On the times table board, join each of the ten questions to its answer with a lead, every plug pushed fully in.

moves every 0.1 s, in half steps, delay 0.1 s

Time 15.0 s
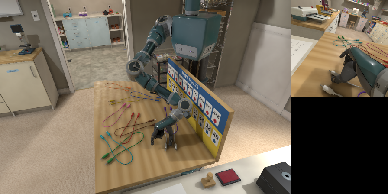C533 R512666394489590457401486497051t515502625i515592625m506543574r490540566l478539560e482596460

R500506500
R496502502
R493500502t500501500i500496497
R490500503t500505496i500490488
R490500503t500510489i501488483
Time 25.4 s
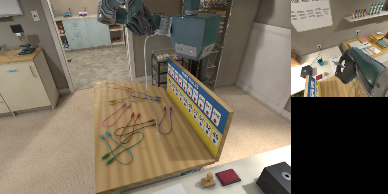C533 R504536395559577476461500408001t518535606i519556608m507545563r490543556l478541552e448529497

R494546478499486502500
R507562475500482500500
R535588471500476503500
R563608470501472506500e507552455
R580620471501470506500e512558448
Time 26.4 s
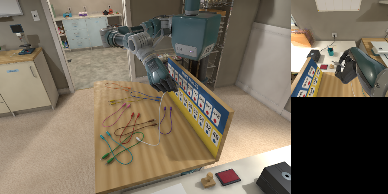C533 R525586383560580501502500400001t519535606i519556608m507545563r490543556l478541552e452555478

R556636482499484504500t501507497i501493496
R552638484499484504500t501508496i501492495
R548638484498484503500t501509496i502491495m500500499
R546638485498486503500i502491495
R546638485498486503500
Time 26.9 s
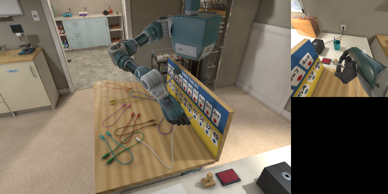C533 R538622379556582510518500402001t519535606i520556608m507545563r490543556l478541551e461575469

R551634486499486504500i500491494
R558612494500490503500
R563586500499492502500
R560556508
R554534511499498502500e526512485
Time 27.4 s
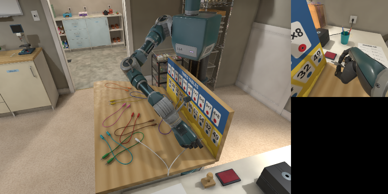C533 R552651378554583516528500404000t519535606i520556608m507545562r490543556l478541551e477593463

R540514510
R527506508t501506498i500493496
R512502504t501503498i499496497
R506500502m500500501
Rl500500501
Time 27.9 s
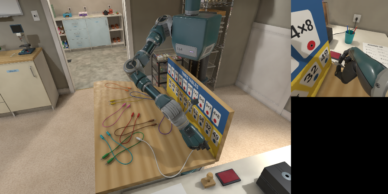C533 R559655380553583516529500404001t519535606i519556608m507545562r490543556l478541551e481595461

Rt500504499
R503500502
hold
hold
hold
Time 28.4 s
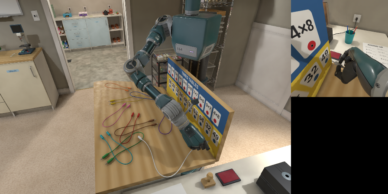C533 R559655380553583516529500404001t519535606i519556608m507545563r490543556l478541551e481595460

hold
hold
hold
hold
hold
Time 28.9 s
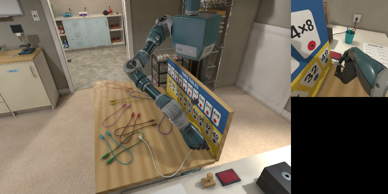C533 R559655380553583516529500404001t519535606i519556608m507545563r490543556l478541551e481595460

hold
hold
R512510501500494500500e516518502
R520518503500490500500e528532503
R525516507e526528502
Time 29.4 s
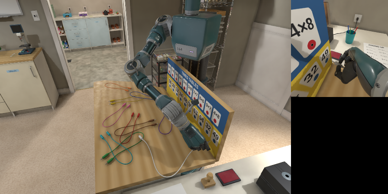C533 R560656380553583517531500405001t519535606i519556608m507545563r490543556l478541551e482596461

R521506506
R515500504
R512498504
R512496504
R512492504
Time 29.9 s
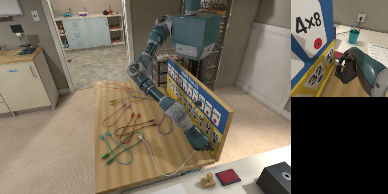C533 R564657381553583518533500406001t519535606i519556608m507545563r490543556l478541551e485599461

R512488504
R509484504
R509488504t501505498i501495497
Rt501506497i501494497
Rt501507496i501493496l501500500
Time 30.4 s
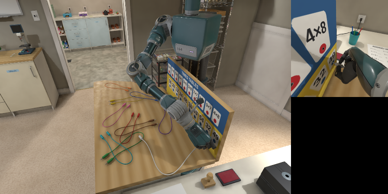C533 R566655381552583518533500405001t518535607i519557608m507545563r490543556l478541551e485598460

Rt501508496i501492496
Rt501509495i502491495
Rt501510495
Rm500500499
hold
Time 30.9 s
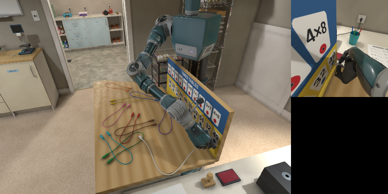C533 R566655381553583518533500405001t518535607i519557608m507545563r490543556l478541551e485598460

hold
R509498504
R514498505
R515498506
R516500505
R516500505
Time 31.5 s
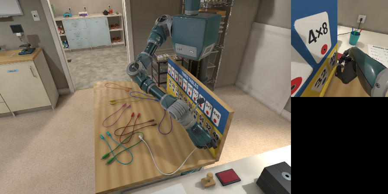C533 R567655381553583518532500405001t517535607i519557608m507545562r490543556l478541551e485598460

R515500506
hold
hold
hold
hold
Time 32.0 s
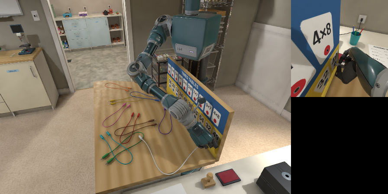C533 R568655382553583518532500405001t517535606i519557608m507545562r490543556l478541551e485598460

R514500505501504498500t504515491i502486491m500500501
R520500507501510496500t505521486i504481486e504518511
R524500511501514496500t505522486i504480486e508528519
R529498512501514496500e511530518
R530498510501512496500
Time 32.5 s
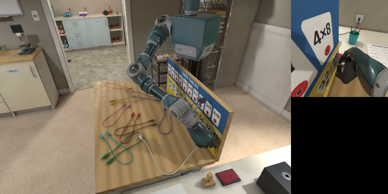C533 R568655382555582515526500403001t517535606i519557607m507545563r490543556l478541551e485601462

R528498509501510496500
R526498509501506496500
R518500506
R506500502500494500500
R497498498499488504500
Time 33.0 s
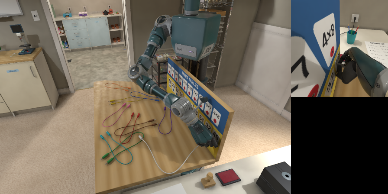C533 R570655383558581511518500402000t516536606i518557608m507545563r490543556l478541551e486604464

R495498496
R497500498499496502500
hold
hold
hold
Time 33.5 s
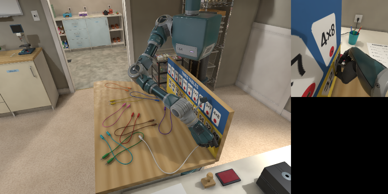C533 R570655383556581514524500403000t518536606i518556609m507545563r490543556l478541551e486602463

hold
Rt503517490i504484489
Rt501506497i501494497
Rt500499500i500501500
hold
Rt500498500i500502500
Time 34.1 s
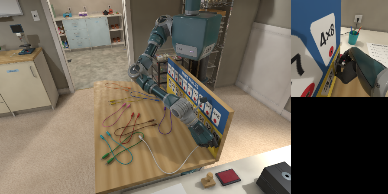C533 R570655382556581514524500403001t518535607i518556609m507545563r490543556l478541551e486602463

Rt500497500i500503500
Rt500494500i499507500m500499502r500499501l500499501
Rt499493500i499508499m500499505r500500503l500499504
Rt499497500m500498507r500499504l500499503
Rm500499507l501499506
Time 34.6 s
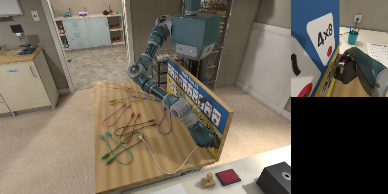C533 R569655382556582514524500403011t518528607i518564608m507544566r490543558l478540553e486602463

R500496500m500500505r500497504
R488488499m500501503r500498504
R474474495r500499505l500500502
R453460489r500500502
R445448483500502497500m500500501r500500502
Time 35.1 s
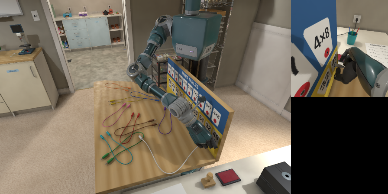C533 R567652382556582514524500403013t518528607i517567608m507544573r490540564l479539559e484601463

R469442484505510481500
R505442486509518462500
R524438488514526448500
R522432484515530444500
R513428480515530441500
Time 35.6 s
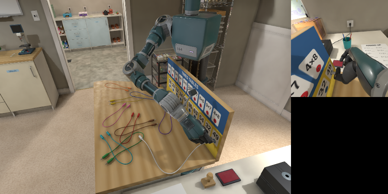C533 R562637377575566510512501401013t518528607i517567608m507544574r490540566l478539560e480600466

R501428478516530439500
R490428477519530439500
R483430477519530439500
R474432475518530441500
R465436476518528441500
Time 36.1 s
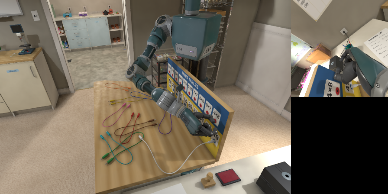C533 R563617371598518492489517402013t518528607i517567608m507544574r490540566l478539560e482608472

R455440476519528439500
R447446477519528439500
R440452480519526439500
R435460480519526439500
R429466484519526439500
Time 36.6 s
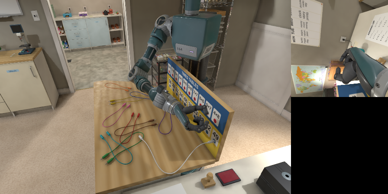C533 R549600363589469467481542411013t518528607i517567608m507544574r490540566l478539560e484614478

R425472486519524439500
R418482488519524439500
R417488490518524436500
R415496496518524436500
R416504499519524439500
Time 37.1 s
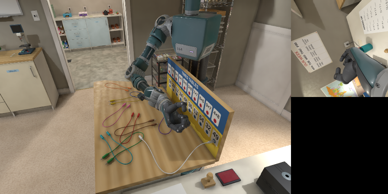C533 R527593358552437442493564424013t518528607i517567608m507544574r490540566l478539560e479612482

R413512502519524439500
R415520506517524438500
R417528510517524438500
R419534514517522438500
R423540519517522438500
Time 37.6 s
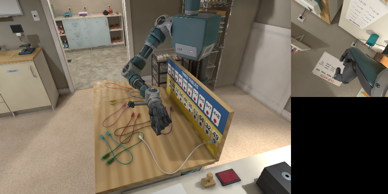C533 R502597358499434425517574435013t518528607i517567608m507544574r490540566l478539560e474611487

R426548524517524438500
R431552528517524438500
R437556530516524436500
R443562535516524436500
R450564540516524439500
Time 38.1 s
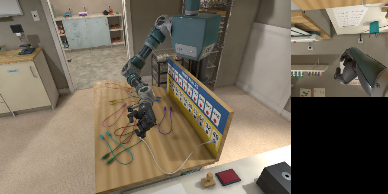C533 R480610365452461422545566439013t518528607i517567608m507544574r490540566l478539560e473613494

R456566545516524439500
R465566546516524436500
R472568549516524436500
R480568553517524438500
R488566556517524438500
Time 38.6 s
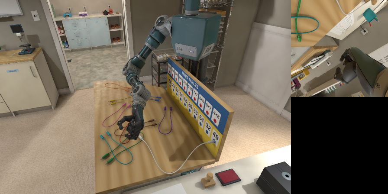C533 R468629377426507433563544435013t518528607i517567608m507544574r490540566l478539560e473615502

R494564558517524438500
R503562562519524439500
R512558564519524439500
R519552567519524439500
R525548567519524439500
